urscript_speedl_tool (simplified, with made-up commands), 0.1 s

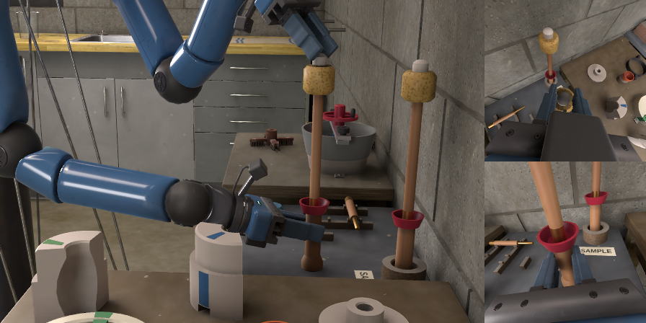R 125 411 1017, 94 27 19, 20 0 -98, 25. L 125 104 1017, 53 69 -49, -68 0 -73, 29. Base. Camera 1244, 0 28 96, 100 -1 0

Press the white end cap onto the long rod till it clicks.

right: speedl(in_tool([0.000, 0.000, 0.000, 0.00, 0.00, 0.00]), a=5)
right: rq_move(255)
left: speedl(in_tool([0.041, -0.003, -0.027, 0.00, 0.00, 0.00]), a=5)
left: rq_move(175)
set_base([0.000, 0.000, 0.00])
